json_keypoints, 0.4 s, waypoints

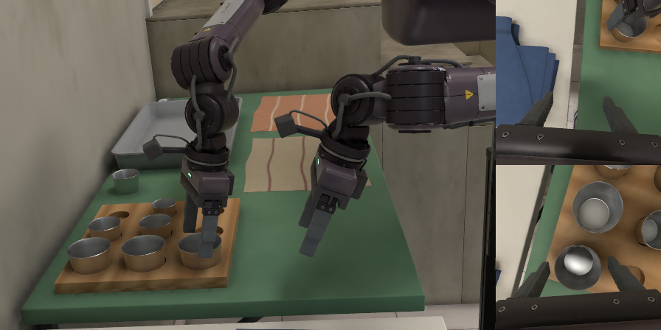R 458 164 62, 20 9 -98, 40 -92 0, 88. L 279 265 113, 39 0 -92, 0 -100 0, 75. Base. Camera 272 1133 556, 9 -93 -36, -99 -7 -8
{"right": {"points": [433.7, 153.2, 178.7, 436.8, 213.4, 61.8, 479.3, 114.6, 61.6]}, "left": {"points": [231.8, 264.8, 223.5, 278.8, 217.4, 113.0, 278.4, 312.5, 113.0]}, "base": [0.0, 0.0, 0.000]}

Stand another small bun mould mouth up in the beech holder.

{"right": {"points": [434.1, 108.7, 208.7, 441.1, 167.0, 91.8, 476.8, 68.7, 91.7]}, "left": {"points": [231.9, 264.4, 223.4, 279.0, 217.2, 112.8, 278.6, 312.3, 113.0]}, "base": [-0.1, 0.0, 0.000]}
